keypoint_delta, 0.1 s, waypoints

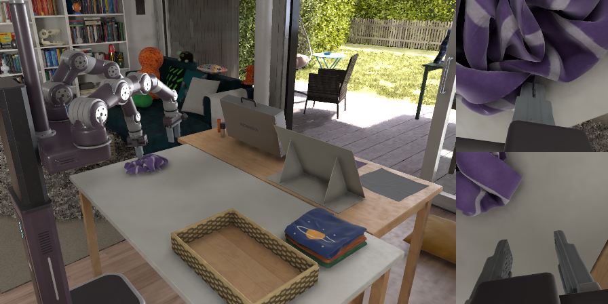R -279 656 1805, 4 100 8, 43 -9 90, 50. L -465 774 1817, 10 99 -1, -99 10 6, 2. Base. Camera 1602, 0 38 93, 100 0 0

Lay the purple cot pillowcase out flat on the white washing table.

R500499499 L499477501503499499494500500 B500501500
